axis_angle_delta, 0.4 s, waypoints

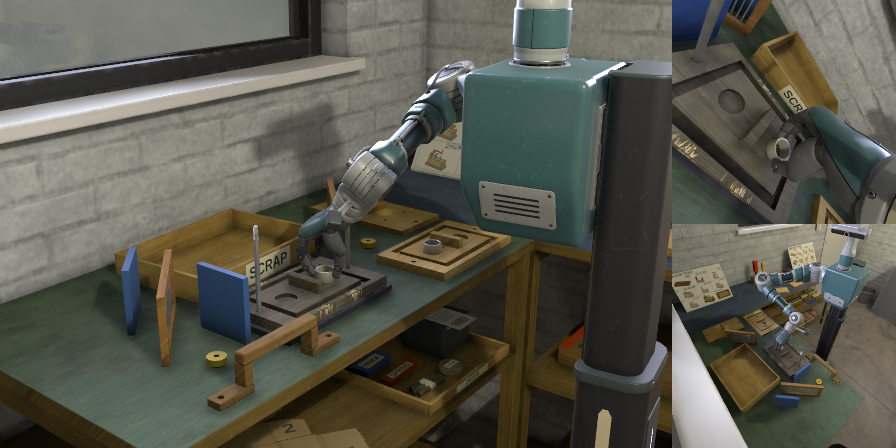R 459 -88 904, 1 -22 -98, 100 6 0, 30, tips 15 24 124, 24 69 125, 7 70 125, -10 40 61, -21 40 55. Base. Camera -316 1100 1486, 50 -80 -33, -85 -53 -1

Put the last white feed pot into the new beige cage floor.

position: 0.0 0.0 4.0; rotation: 0.61 0.48 0.63 0.5; gripper: 1.5; thumb: 0.1 1.7 -0.4; index: -0.1 -0.8 -0.2; middle: 0.0 -0.9 -0.3; ring: 0.0 0.1 -0.4; little: 0.0 0.0 -0.3
base: -0.1 0.0 0.0
